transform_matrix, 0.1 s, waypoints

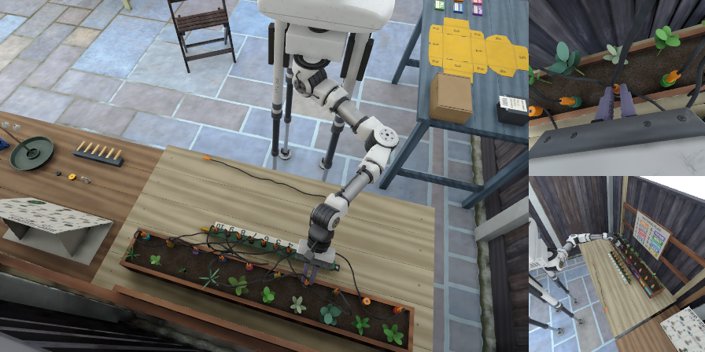R 918 165 158, 65 -2 -76, -2 -100 0, 12. Base. Camera 1146 114 1151, -48 -16 -86, -29 96 -2
matrix: 0.760 -0.021 0.650 0.918 -0.014 -1.000 -0.016 0.165 0.650 0.003 -0.760 0.158; gripper: 0.012
base: 0.000 0.000 0.000

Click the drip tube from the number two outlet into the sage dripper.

matrix: 0.782 -0.019 0.622 0.918 -0.012 -1.000 -0.015 0.165 0.623 0.004 -0.783 0.132; gripper: 0.000
base: 0.001 0.000 -0.001
